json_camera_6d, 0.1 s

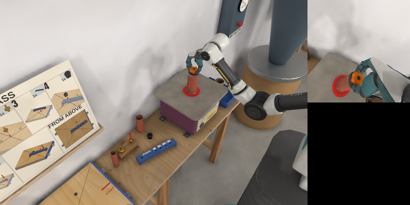R 202 -166 1222, 1 70 72, -59 -57 57, 33, tips 14 23 124, 25 69 125, 7 71 125, -10 41 57, -22 41 52. Base. Camera 1099, -2 -70 -72
{"arm": {"position": [0.202, -0.166, 1.222], "rotation": [-0.804, 0.430, -0.411, -0.595, -0.571, 0.565], "gripper": 0.033, "thumb": [0.014, 0.023, 0.124], "index": [0.025, 0.069, 0.125], "middle": [0.007, 0.071, 0.125], "ring": [-0.010, 0.041, 0.057], "little": [-0.022, 0.041, 0.052]}, "base": [0.000, 0.000, 0.000]}

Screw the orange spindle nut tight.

{"arm": {"position": [0.202, -0.165, 1.222], "rotation": [-0.994, 0.091, -0.058, -0.105, -0.709, 0.697], "gripper": 0.018, "thumb": [0.019, 0.056, 0.112], "index": [0.022, 0.051, 0.120], "middle": [0.005, 0.054, 0.119], "ring": [-0.010, 0.042, 0.056], "little": [-0.021, 0.042, 0.051]}, "base": [0.000, 0.000, 0.000]}
